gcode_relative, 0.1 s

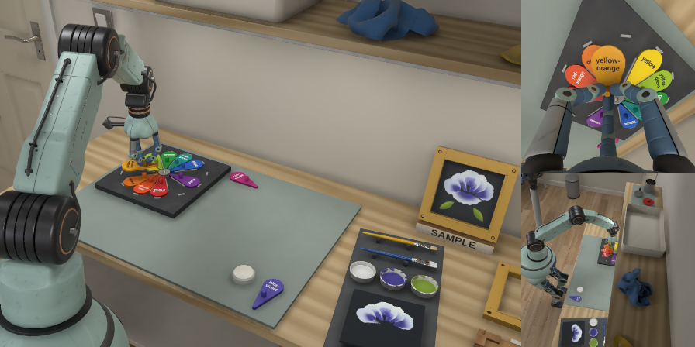R 533 268 95, 0 3 -100, 100 8 0, 7, tips 0 -13 145, 10 6 145, -10 6 145. Base. Camera -472 -698 912, 73 42 -54, 50 -86 1

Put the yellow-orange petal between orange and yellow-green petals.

G91 G1 X4.1 Y6.6 Z-3.1 A-0.6 B1.7 C-0.9 S0.0
